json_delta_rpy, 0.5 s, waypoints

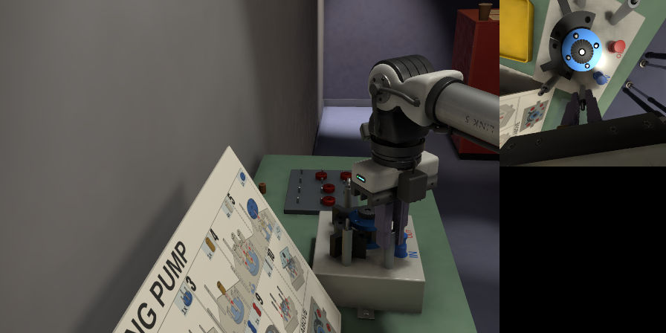R 578 83 962, 0 0 -100, -81 -59 0, 13. Base. Camera 645 715 1348, 19 -90 -40, -98 -18 -5

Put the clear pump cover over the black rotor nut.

{"arm": {"position": {"x": -0.1, "y": -1.0, "z": 16.6}, "grip": 0.25}, "base": {"forward": 0.1, "left": 0.0, "turn_left": 0.0}}
